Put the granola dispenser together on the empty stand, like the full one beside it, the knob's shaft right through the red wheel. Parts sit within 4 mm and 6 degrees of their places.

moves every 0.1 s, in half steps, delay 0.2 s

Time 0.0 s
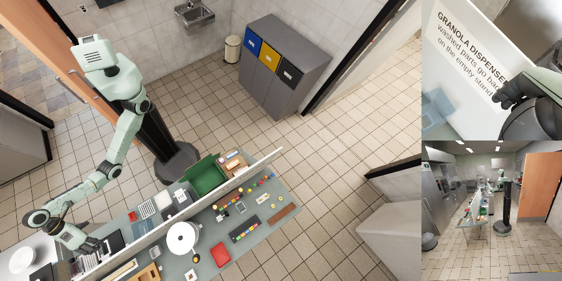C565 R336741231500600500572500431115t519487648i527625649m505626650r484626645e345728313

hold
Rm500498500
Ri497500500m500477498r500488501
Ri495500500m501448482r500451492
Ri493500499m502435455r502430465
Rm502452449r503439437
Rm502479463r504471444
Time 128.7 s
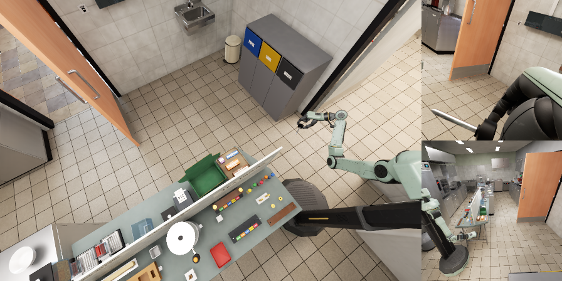C565 R666804423459590485420472553022t520528649i520583650m508554576r486552567e715808346

B547502539
B544502536
B540502534
B537502531
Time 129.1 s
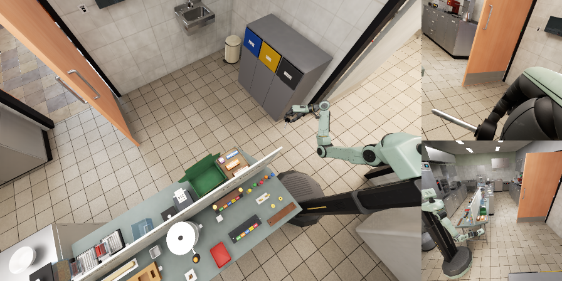C565 R643804436462590480413472540022t520528649i520583650m508554576r486552567e702808368

B533501526
R502500500t500512498 B529501522
B525501519
B522501516
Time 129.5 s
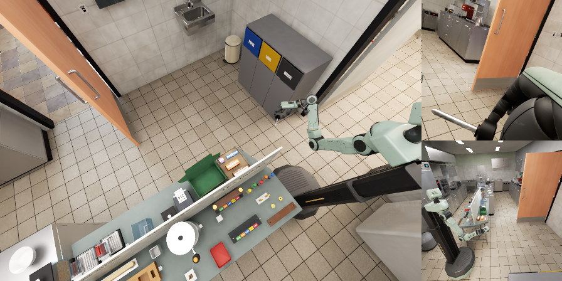C565 R625804444464590476409472531022t520528649i520583650m508554576r486552567e691808383

B518501512
R502498500 B513500509
B508500506
B504500504
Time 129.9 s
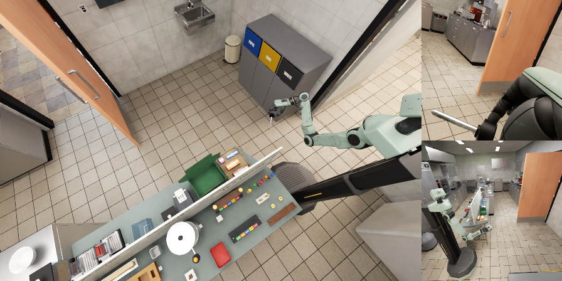C565 R614805448466590474407472525022t520527649i520583650m508554576r486552567e684808391

hold
hold
hold
hold
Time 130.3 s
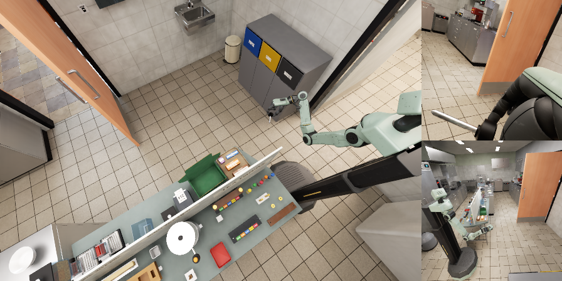C565 R613804450466590473407472525022t520527649i520583650m508554576r486552567e683808393

hold
hold
hold
hold
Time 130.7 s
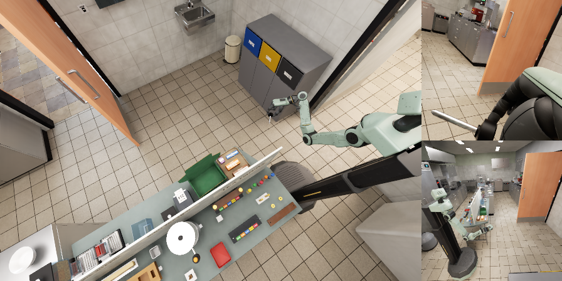C565 R612804450466590473407472524022t520527649i520583650m508554576r486552567e683808393

B501500500
B507500500
B519500499
B532500496
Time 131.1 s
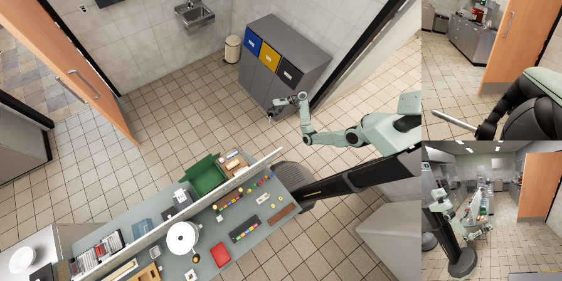C565 R612804450466590473407472524022t520527649i520583650m508554576r486552567e683808393

B542499493
B549499492
B552499495
B551499496
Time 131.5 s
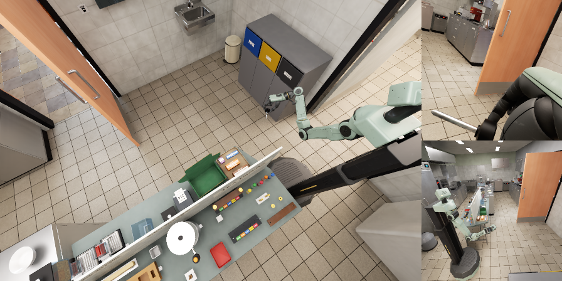C565 R606804464466590474407472525022t520527649i520583650m508554576r486552567e678808404

B546499497
B536499498
B524499499
B512499501
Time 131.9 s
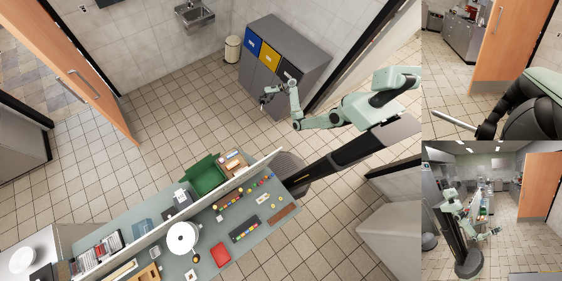C565 R599805485466590474407472525022t520527649i520583650m508554576r486552567e670808425

hold
B502500505
B506500508
B510500510
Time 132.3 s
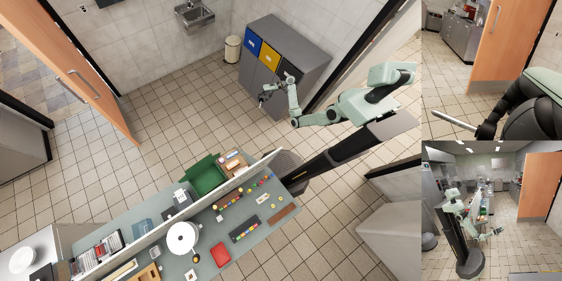C565 R598804489465590474407472526022t520527649i520583650m508554576r486552567e667808431

B513500511
B516500513
B519500516
B521500519
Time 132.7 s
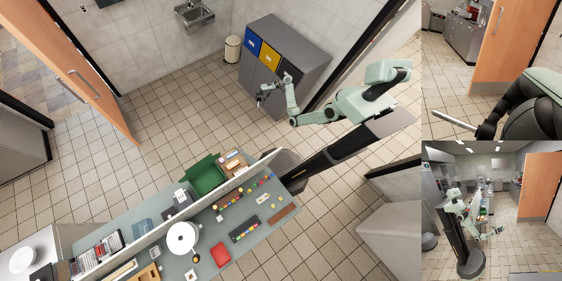C565 R592804490466590473407472523022t520527649i520583650m508554576r486552567e664808434

B524500521
R498500500 B527500523
B530500525
B532500528
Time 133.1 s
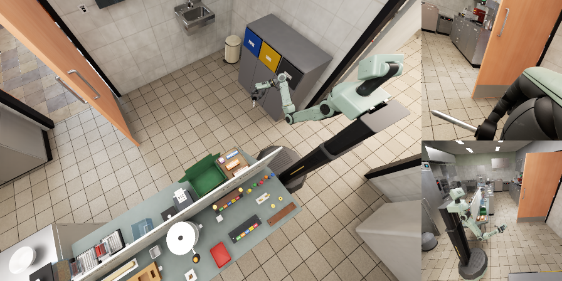C565 R582804494468590471406472518022t520527649i520583650m508554576r486552567e657808441

B534501531
B537501533
B540501533
B543501535
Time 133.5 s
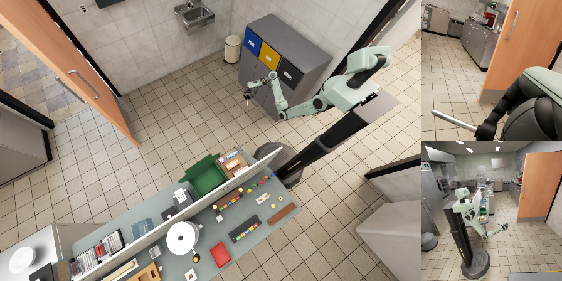C565 R565804497470590468404472509022t520527649i520583650m508554576r486552567e646808451

B545501538
B547502540
B548502542
B551502542
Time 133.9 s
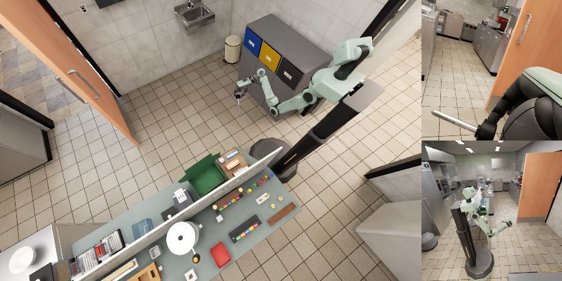C565 R544804500474590465404472499022t520527649i520583650m508554576r486552567e629808463

B553502543
B555502546
B556503548
R498500498 B558503549
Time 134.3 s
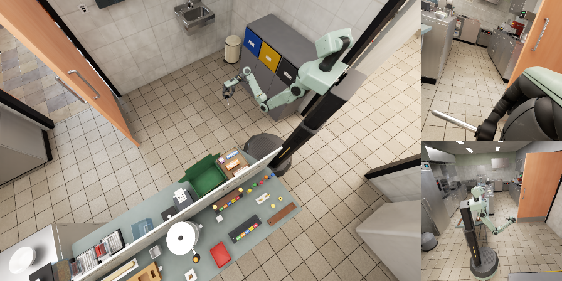C565 R518804500479590462405472486022t520527649i520583650m508554576r486552567e608808474

B560503549
B562503550
B563503552
B564503552
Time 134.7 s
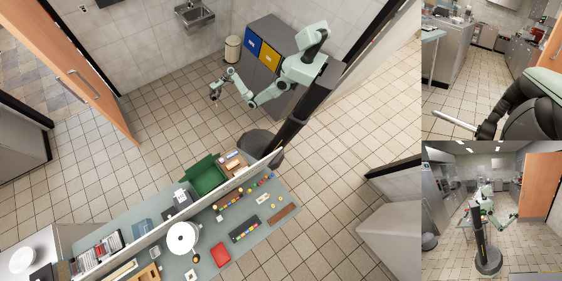C565 R489804496485590459408472472022t520527649i520583650m508554576r486552567e582808484

B564503553
B565504555
B566504556
B567504554
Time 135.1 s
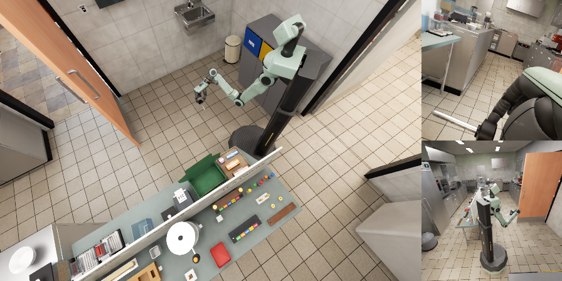C565 R458804487492590457414472457022t520527649i520583650m508554576r486552567e552808490

B568504555
B568504556
B568504555
B568504556
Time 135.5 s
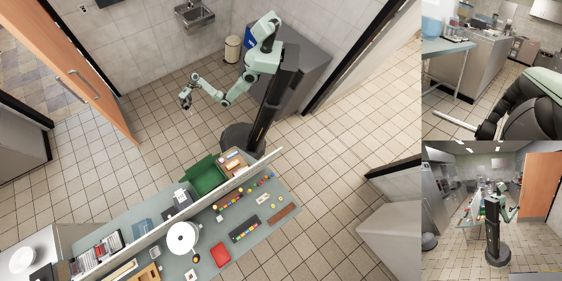C565 R428804471500590457423472443022t520527649i520583650m508554576r486552567e520808491

B568504556
B568504556
B568504556
B567504555
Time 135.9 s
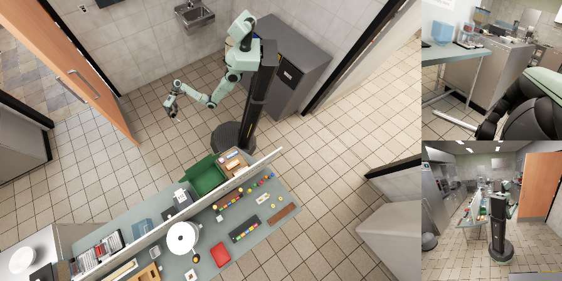C565 R403804453506590457433472431022t520527649i520583650m508554576r486552567e488808486

B567504554
B567504554
B566504554
B565504553
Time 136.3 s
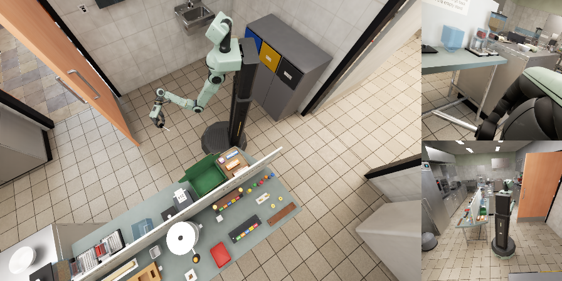C565 R377804426514590459448472420022t520527649i520583650m508554576r486552567e457808476

B563504552
B562504550
B561503548
B560503547
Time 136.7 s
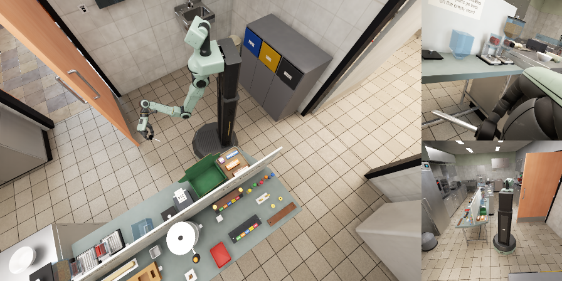C565 R359804398521590462462472412022t520527649i520583650m508554576r486552567e429808461

B559503547
B557503545
B555503543
B553502542
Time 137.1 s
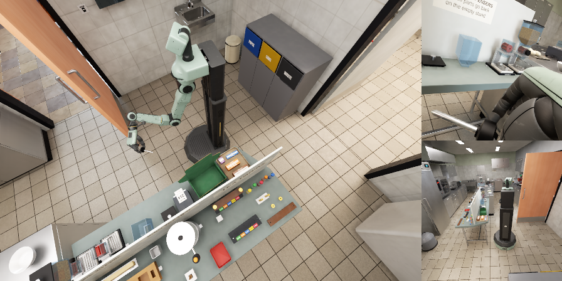C565 R347804371527590466476472407022t520527649i520583650m508554576r486552567e406808444

B551502539
B549502538
B547502537
B545502534
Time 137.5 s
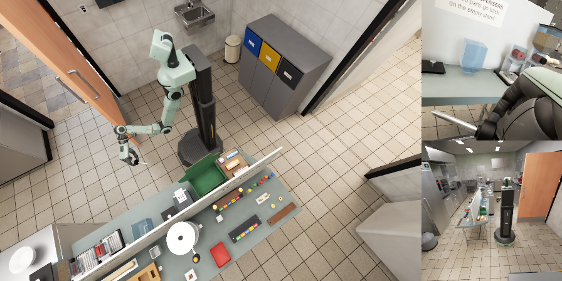C565 R340804345531590470489472405022t520527649i520583650m508554576r486552567e388808425

B543501533
B541501530
R500500502 B538501529
B535501528
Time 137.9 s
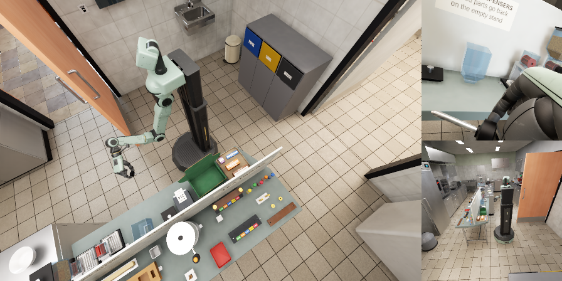C565 R336804323534590474500472404022t520527649i520583650m508554576r486552567e375808408

B533501525
B530501523
B527500520
B525500518
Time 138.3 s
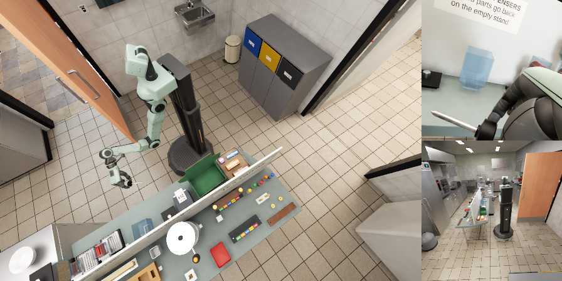C565 R336804305537590477509472404022t520527649i520583650m508554576r486552567e366808393

R500498502 B522500517
B519500516
B516500514
R500498502 B514500512
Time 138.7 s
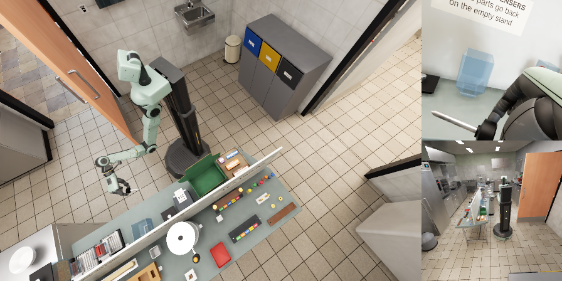C565 R335805294538590479514472405022t520527649i520583650m508554576r486552567e361808382

B511500510
B508500507
B504500506
hold
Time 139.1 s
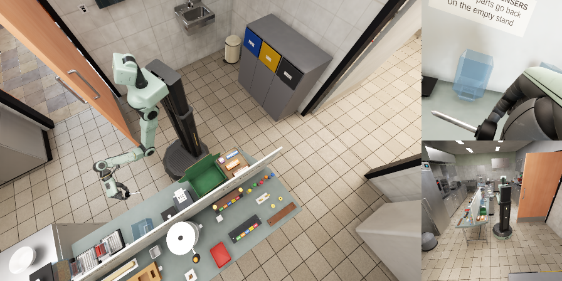C565 R335804288539590480517472405022t520527649i520583650m508554576r486552567e358808376

hold
hold
hold
hold
